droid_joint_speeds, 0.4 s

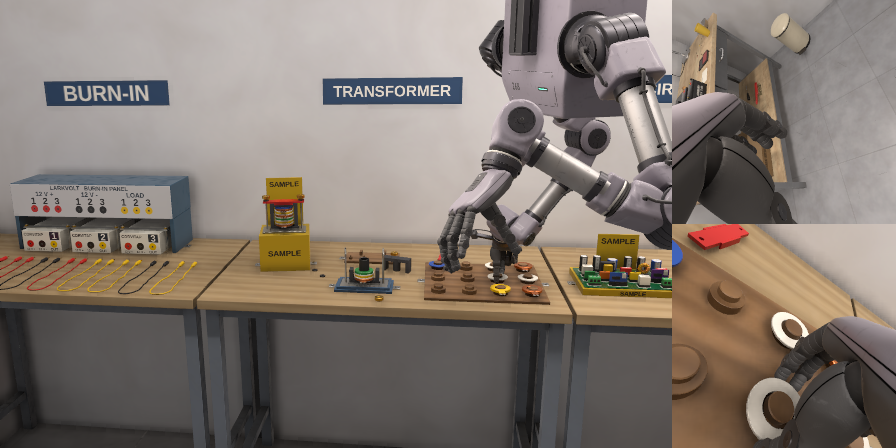R joints -52 1 92 -34 -66 142, -47 -376 20, 0 0 -100, -50 -86 0, 54, tips 15 11 125, 23 80 126, 5 80 125, -11 40 63, -27 38 57. L joints -10 35 139 14 -100 15, 361 395 352, -16 28 -95, -99 -2 16, 96, tips 15 12 123, 26 -105 124, 5 -106 125, -16 -106 122, -40 -102 103. Torso joints 718. Base. Camera 806 1359 686, -20 -95 -26, -98 21 -2

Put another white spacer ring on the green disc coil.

[-0.11, 0.00, 0.28, 0.04, -0.14, -0.10, 0.60, 0.000, 0.000, 0.000, 0.000, 0.000, 0.000, 0.000, 0.000, 0.000, 0.000, 0.003, -0.004, 0.000, 0.003, -0.004, 0.00, 0.00, 0.00, 0.00, 0.00, 0.00, 0.00, 0.000, 0.000, 0.000, 0.000, 0.000, 0.000, 0.000, 0.000, 0.000, 0.000, 0.000, 0.000, 0.000, 0.000, 0.000, 0.000, 0.000, 0.000, 0.000]
